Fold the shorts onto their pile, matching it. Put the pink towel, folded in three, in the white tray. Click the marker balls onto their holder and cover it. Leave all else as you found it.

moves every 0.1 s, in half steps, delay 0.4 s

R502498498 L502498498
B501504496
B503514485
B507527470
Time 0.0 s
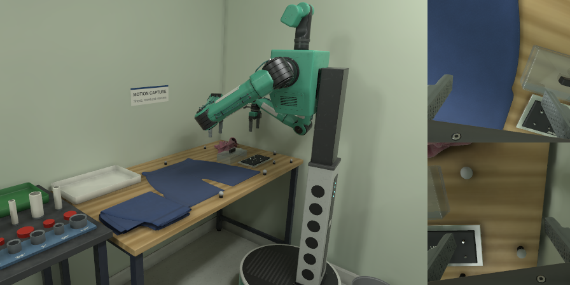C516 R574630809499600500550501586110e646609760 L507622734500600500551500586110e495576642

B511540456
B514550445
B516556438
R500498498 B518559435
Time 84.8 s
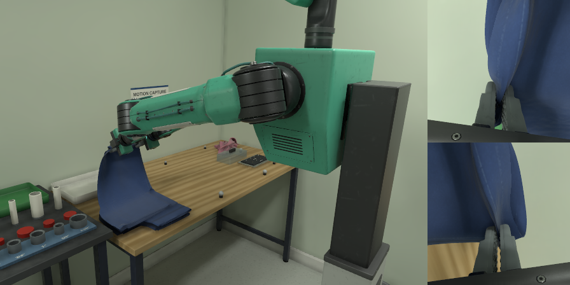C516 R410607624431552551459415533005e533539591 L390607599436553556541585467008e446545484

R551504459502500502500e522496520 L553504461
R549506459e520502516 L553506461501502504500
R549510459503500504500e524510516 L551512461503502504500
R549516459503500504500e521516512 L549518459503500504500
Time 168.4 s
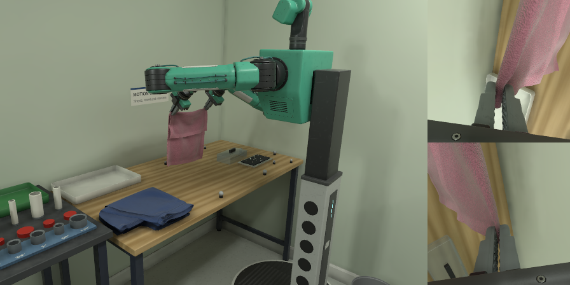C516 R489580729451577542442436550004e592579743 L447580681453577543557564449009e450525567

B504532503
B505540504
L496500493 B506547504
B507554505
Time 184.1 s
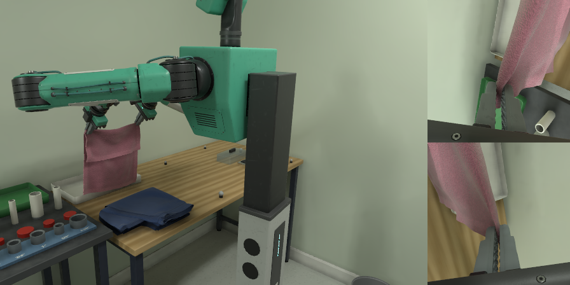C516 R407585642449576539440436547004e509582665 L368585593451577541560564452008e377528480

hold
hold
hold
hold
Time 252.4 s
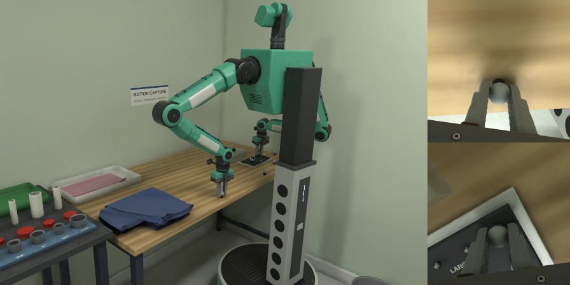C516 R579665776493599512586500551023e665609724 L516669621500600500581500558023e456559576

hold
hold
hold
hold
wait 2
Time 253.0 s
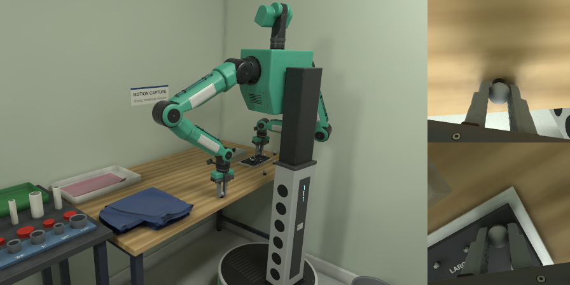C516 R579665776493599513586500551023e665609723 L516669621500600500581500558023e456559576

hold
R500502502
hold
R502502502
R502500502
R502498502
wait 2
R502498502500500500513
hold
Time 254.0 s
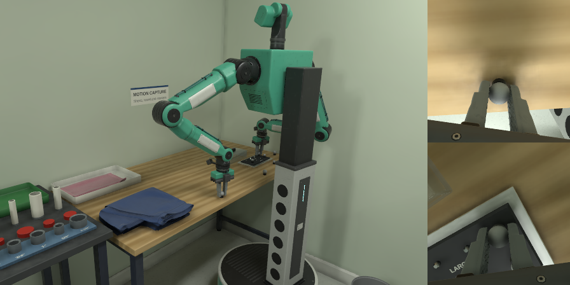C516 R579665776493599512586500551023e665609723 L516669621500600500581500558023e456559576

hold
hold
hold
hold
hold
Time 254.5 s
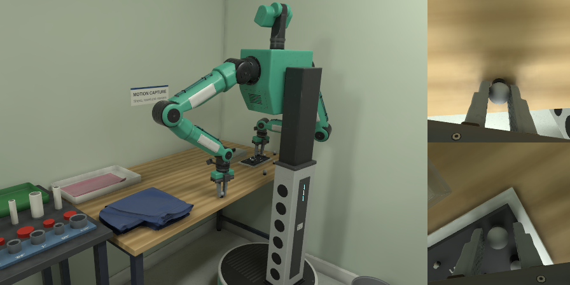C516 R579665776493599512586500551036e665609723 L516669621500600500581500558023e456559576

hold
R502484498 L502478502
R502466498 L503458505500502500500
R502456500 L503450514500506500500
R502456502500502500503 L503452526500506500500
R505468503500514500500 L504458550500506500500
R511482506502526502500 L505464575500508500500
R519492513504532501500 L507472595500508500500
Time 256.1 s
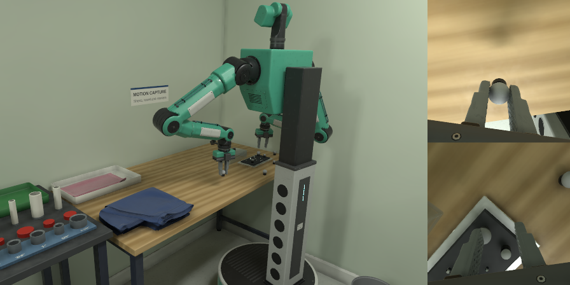C516 R586653781497599517598500518042e663610718 L518653654500600500587500548023e454573592

R532500518504534497503 L525498591502508500500e516540591
R535500520504534499500 L527498591502508500500
R537500519504532499500 L530498590500510500500
R537502521502532500500 L534498587500510500500
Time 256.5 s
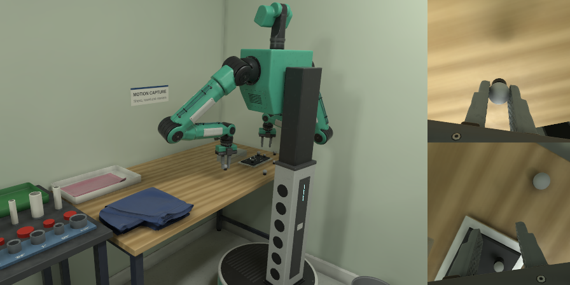C516 R593653786501598519600501493042e662611713 L522652674500600499591500542023e456585609

R537502521502534500500 L536498585502510500500
R535504521504530499500 L537498584502510500500
R532504518504526497500 L539500584500510500500e537514591
R525502513502520498500 L543500583500510500500e539510590
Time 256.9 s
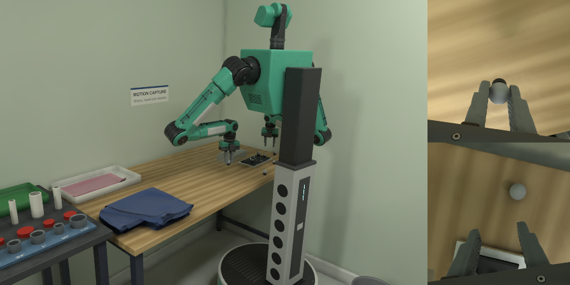C516 R601654790507598521595500469045e659612710 L527652694500600499593500536023e461593629

R518502511502514500500 L545502583502510500500e542508585
L547502580502510500500e545506581
L548502578502508500500e548502578
L550504576502508500500
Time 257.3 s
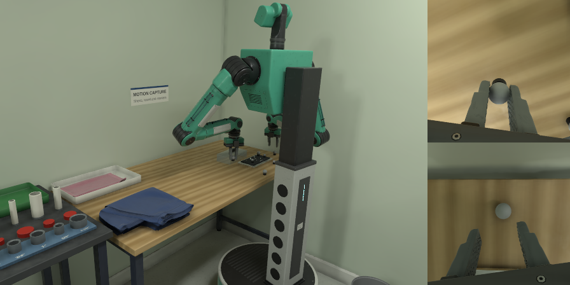C516 R608655794512597520586500449045e655614709 L535652712500600499596500529023e468598647

L551510571500510500500
L550514563500508500500
L544516554502506500500
L532514538502504500500
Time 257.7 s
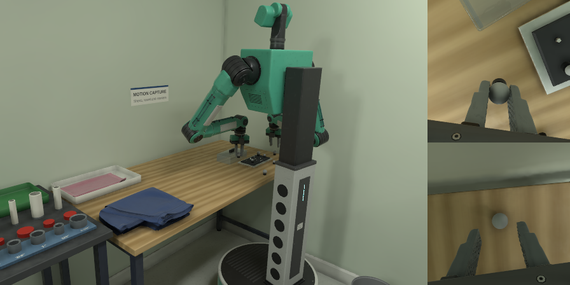C516 R610655796513597520582500443045e655614708 L545653730500600499598500522023e478599665

L522510526502504500500
L511504512
hold
hold
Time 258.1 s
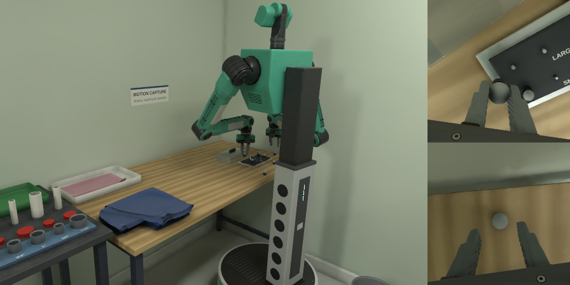C516 R610656796513597520583500444045e655614708 L556656744500600499599500516023e490599678

hold
hold
L501498496
R497496496 L499498494
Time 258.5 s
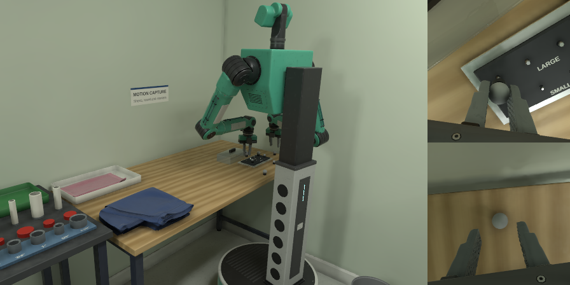C516 R610656796513597520583500444045e655614708 L558657748500600500599500515023e493599681

hold
hold
hold
L502504498
L502510498
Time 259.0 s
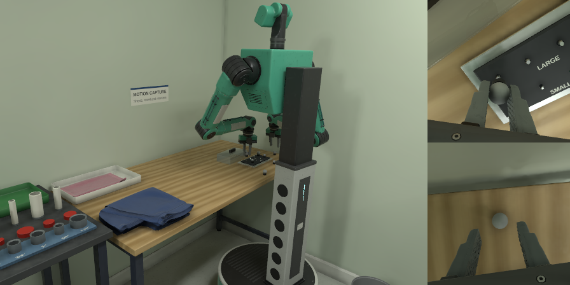C516 R610655796513597520583500444045e655614708 L558657748500600500599500515023e493599681

L499516496
L497518496
L500516498
L500510498
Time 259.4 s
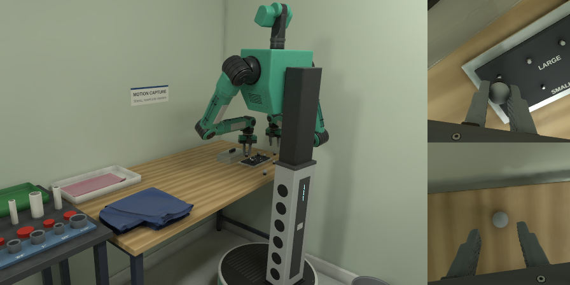C516 R610655796513597520583500444045e654614708 L558658748500600500599500515023e493599681

L500506498
hold
hold
hold
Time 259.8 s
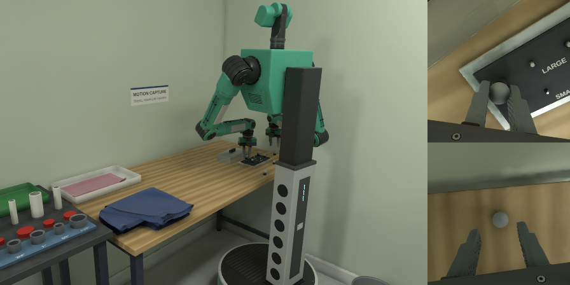C516 R610655796513597520583500444045e654614708 L558661748500600500599500515023e494600680

L500500498
L500506498
L500510498
L502510498
L500510498
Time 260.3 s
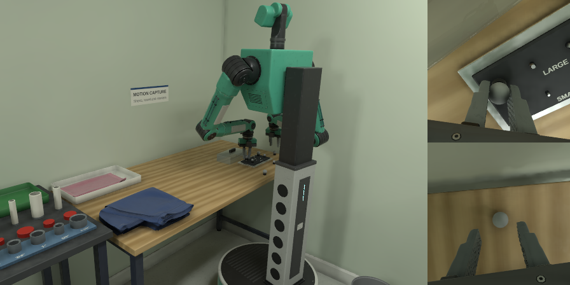C516 R610655796513597520583500444045e654614708 L558662748500600500599500515023e494600680

L499512496
hold
R500500500
hold
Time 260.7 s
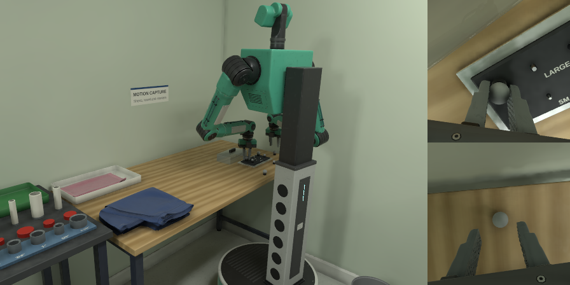C516 R610655796513597520583500444045e654614708 L558664748500600500599500515023e495601680

hold
hold
hold
hold
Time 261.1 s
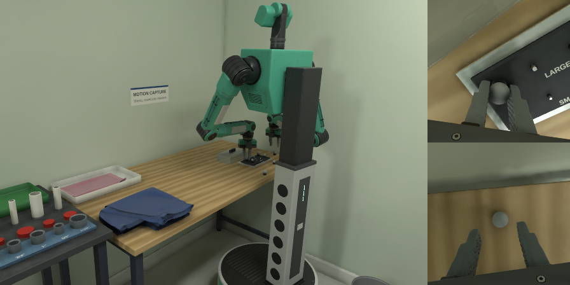C516 R610655796513597520583500444045e654614708 L558664748500600500599500515023e495601680

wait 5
L500500498
L500502498
L500500498
hold
L500498498
L500496498
hold
hold
L500496498500500500513
L500498498
hold
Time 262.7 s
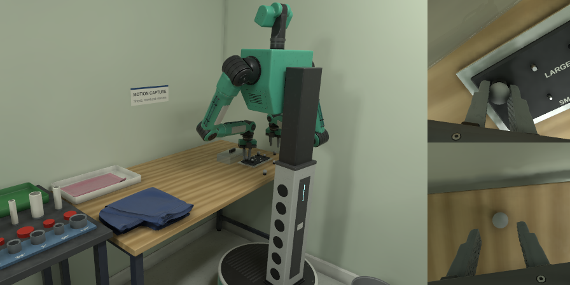C516 R610655796513597520583500444045e654614708 L558664748500600500599500515023e495601680

hold
hold
hold
hold
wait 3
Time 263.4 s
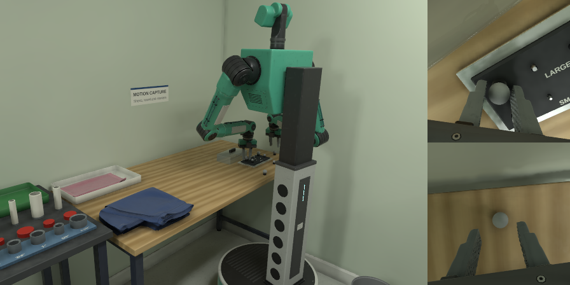C516 R610655796513597520583500444045e655614708 L558664748500600500599501515036e495601680

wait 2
R502502498 L500480498
R502508500 L500460498500500500503
R502516500 L502450498
R504522499 L504456491500502500500
R504524499500502498500 L514468467502508500500
R504524499502502498497 L525480440504512499504
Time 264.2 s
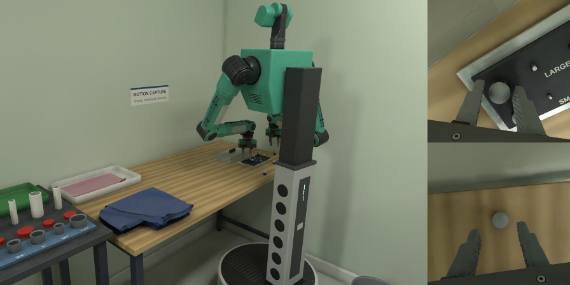C516 R610655796513597520583500444045e655614708 L558664748500600500599500515036e494601680

R502526500502500500500 L532490424504514499500e488512472
R502526498500500502497 L535496419502514500500e492512473
R500524500 L535500421502512500500e498512472
R500520500500500500500 L534502426502512500500
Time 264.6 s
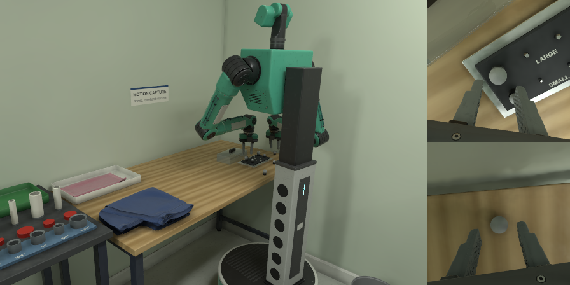C516 R611660797514597519582500443045e654614708 L560654745500600500599500512039e492600680

R500516500 L534502428502514502500
R500510498 L534504428502514502503
L534504428504514499500
R501500496500500500492 L534504428504514499500
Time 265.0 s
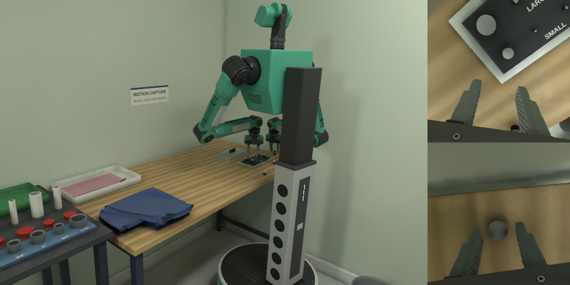C516 R611666797514597520582500443041e654614707 L567653729501600503600499502043e491603673

R500498498 L532504436502512500500e505508483
R500498498500500500486 L528506445500510500500e506508489
L520506459502508500500e506506489
L514504469e504506491
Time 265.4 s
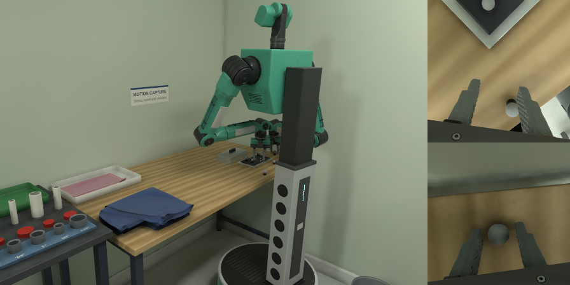C516 R611669797514597520582500443041e653614707 L574654714501600505600500492046e492606667

L507502482500502500500
hold
hold
R500498498502500500494
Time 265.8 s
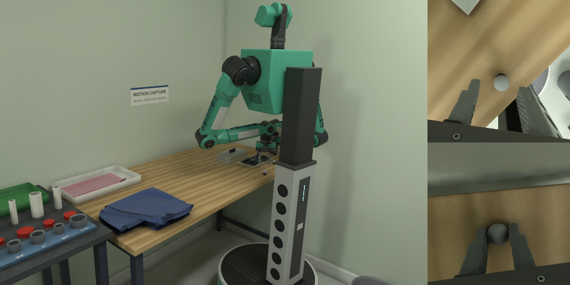C516 R611669797514597519582500443025e653614707 L580655703501600507599500484046e493608664

hold
R500498498500500500500
hold
hold
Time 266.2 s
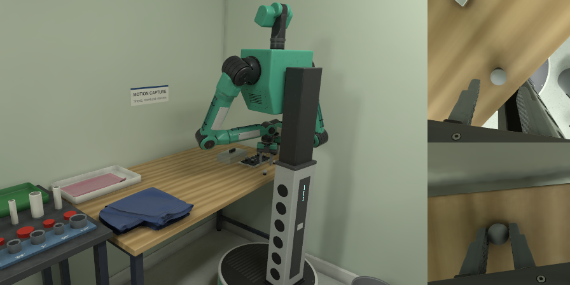C516 R611669797514597520582500443025e653614707 L581655701501600507599500484046e494608663

R500498498500500500490
R500498498500500500490
R500498498500500500490
hold
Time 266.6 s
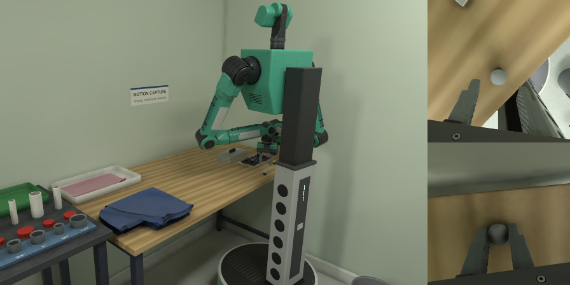C516 R611669797514597520582500443023e653614707 L581655701501600507599500484046e494608663

hold
R499484496500498500500 L502504498
R496468493500496500500 L502510498
R492458489500494500500 L501516496
R485454485502488500500 L499522494500500500497
R475452477500480500500 L499526494
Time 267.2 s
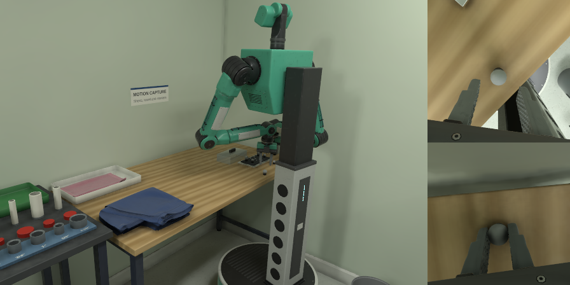C516 R611669797514597520582499443023e653614708 L581655701501600507599500484046e494608663

R463456469500472500500e519492504 L499526496
R454464462500470500500e517494505 L500526498502500500500
R449472457500468500500 L500526498
R449482457500468500500 L500524498
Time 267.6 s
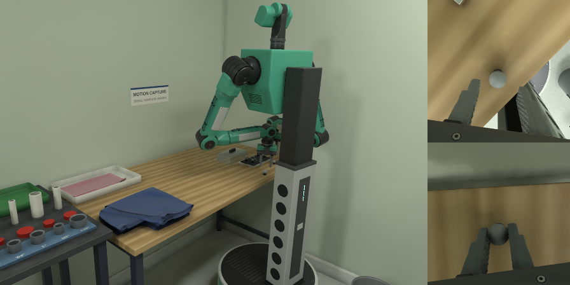C516 R609661795513597521585500448023e655614707 L581659701501600506599500483043e494608662

R449490459500468500500 L500520498500500500497
R449496459498470500500 L500516498
R447498460498470500500 L500512498
R447498460500468500500
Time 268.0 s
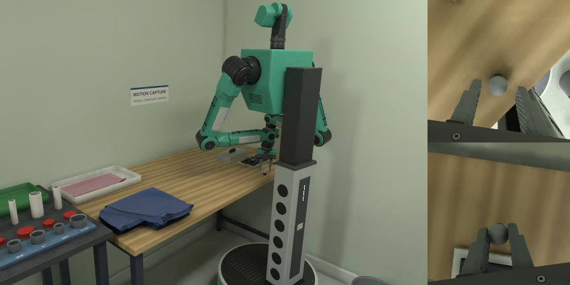C516 R600654788508597523594500467023e658612707 L581665700501600507599500483043e494609661

R449498459500468500500 L500500498500500500493
R449500459500470502500
R451502461500470502500 L502498498502500500493
R458512464498472500500e500500512
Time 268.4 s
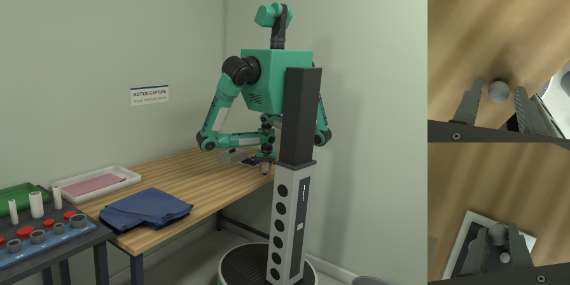C516 R589652780503597524599499489023e658612708 L581669701501600507599500483040e495609660

R465522468498478500500e500500512 L500500498500500500493
R475524477500484500500
R482520483500488500500
L500500498
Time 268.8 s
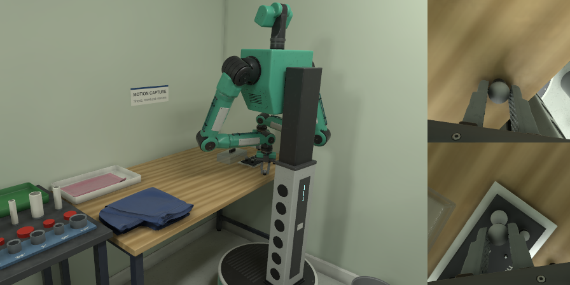C516 R578653772497597525599500512023e658613709 L581669701501600507599500483026e495609660

R497502496
hold
L500500498500500500490
hold
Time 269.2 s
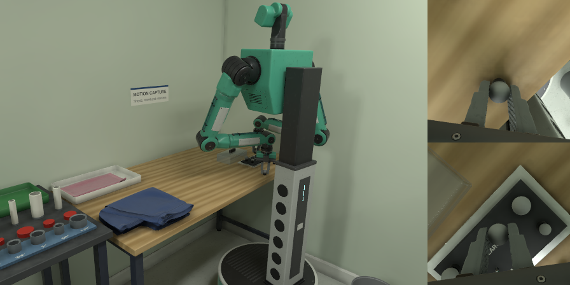C516 R572657767494597524597499526023e658613710 L581669700501600507599500483023e495609660

hold
hold
hold
hold
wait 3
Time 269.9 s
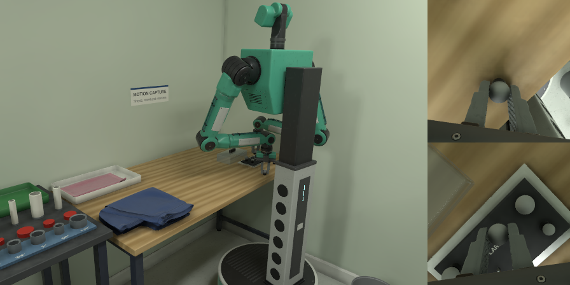C516 R572658767494597523596500526023e658613711 L581669701502600507599500483023e495609660

hold
R500504498
R500508498
R500512498
R500514498
R500512498
R502508498
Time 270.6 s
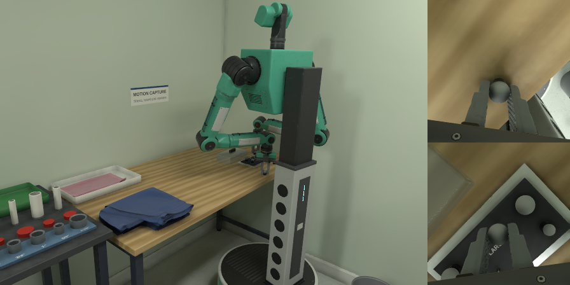C516 R572659767494597523596500526023e658613710 L581669701501600507599500483023e495609660

R500504498
hold
R500498498
hold
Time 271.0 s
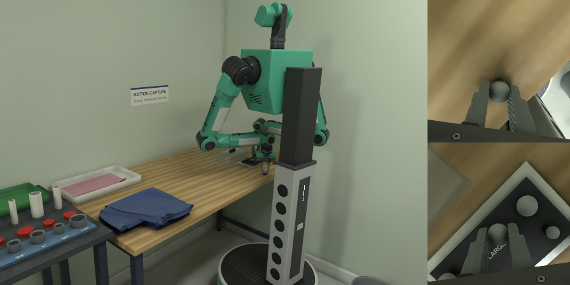C516 R572661767494597523596500526023e657613710 L581669701501600507599500483023e495609660

hold
R502504498
R500508498
R500510498
R500508498
R502506500
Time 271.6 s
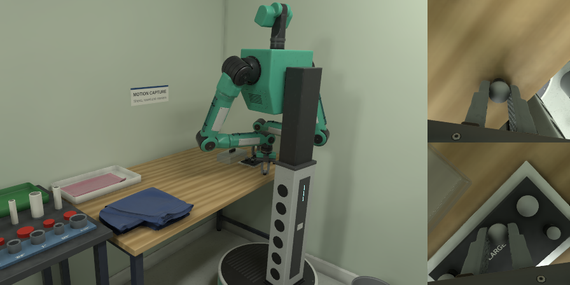C516 R572662767494597523596500526023e657613710 L581669701501600507599500483023e495609660

hold
R502508500
hold
R502510500
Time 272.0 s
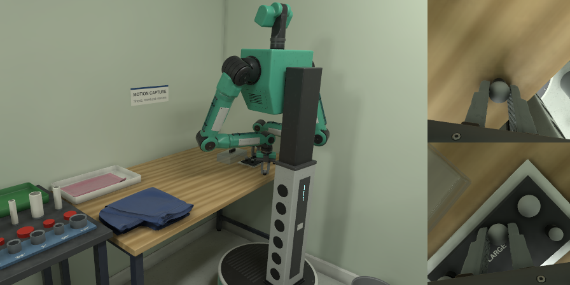C516 R571663767494597524596500526023e657613710 L581669700501600507599500483023e495609660

hold
hold
hold
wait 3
R502510500
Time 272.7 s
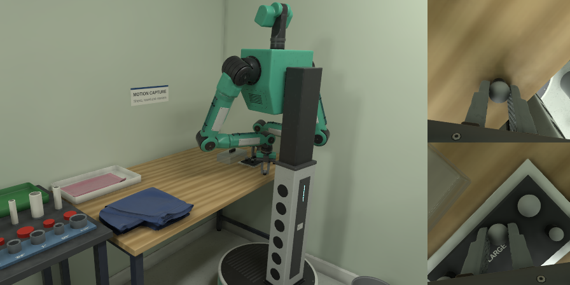C516 R571664767494597524596500526023e658613710 L581669700501600507599500483023e495609660

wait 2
R500500500
R502502500
R502500500
R502498500
hold
R502496500
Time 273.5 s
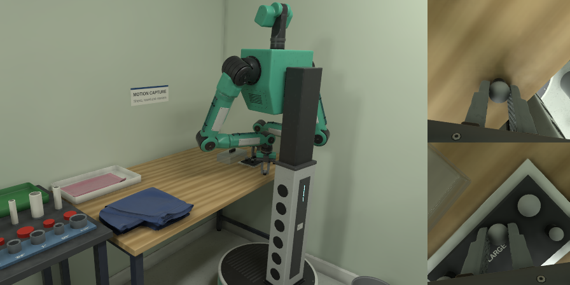C516 R571664767494597524596500526023e657613710 L581669700501600507599500483023e495609660

hold
hold
R500498498
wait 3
R502498498500500500511
R502498500
hold
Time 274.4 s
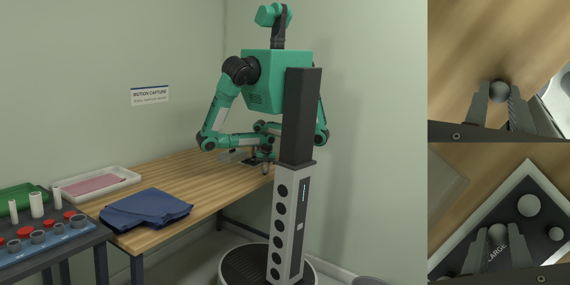C516 R572664766494597524596500526023e657613710 L581669700501600507599500483023e495609660

hold
R500498498
hold
hold
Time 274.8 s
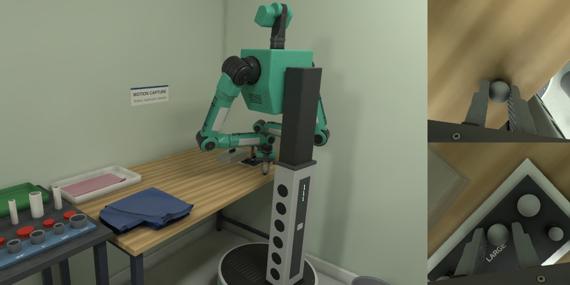C516 R572664767494597523596500526034e658613710 L581669700501600507599500483023e495609660

hold
R501476496
R501456496
R503450495
R513454493500502500503 L502498498
R545468493498504498500 L500484498
R578482492494506499500 L500470500
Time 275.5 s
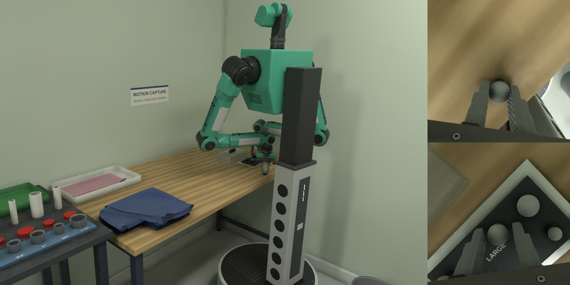C516 R572662767494597523596500526034e658613710 L581669701501600507599500483023e495609660

R594490491494508499500 L499458504500498500500
R596496489494508499500 L496452511500496500500
R593502487496508499500 L489454525500494500500
R589504486496508499503 L481460538500494500500
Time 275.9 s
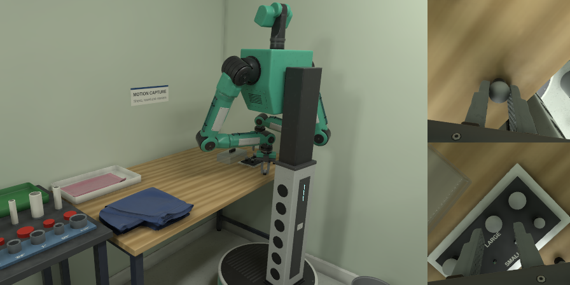C516 R576653766494597523597500525037e661612709 L581668700501600507599500483023e495609660

R587506484493508497500 L476466554500494500500e488484531
R587506484493508497500 L474472562500492500500e489482535
R586506483494508499500 L475482566500492500500
R584506481496506499500e558442472 L478492564502492500500
